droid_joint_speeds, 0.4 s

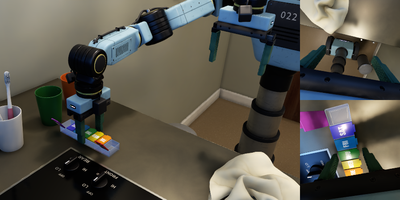R joints 72 22 -58 34 61 -89 96, 618 -329 927, 1 0 -100, -100 -1 -1, 58. L joints 105 7 -87 84 -75 96 -102, 420 -37 1152, 0 0 -100, 0 -100 0, 110. Torso joints 336. Camera 1099 154 1412, -74 -46 -49, -56 83 6

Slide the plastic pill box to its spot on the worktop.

[-0.01, -0.02, 0.00, -0.05, -0.01, 0.03, -0.02, 0.47, 0.00, 0.00, 0.00, 0.00, 0.00, 0.00, 0.00, 0.00, 0.000]
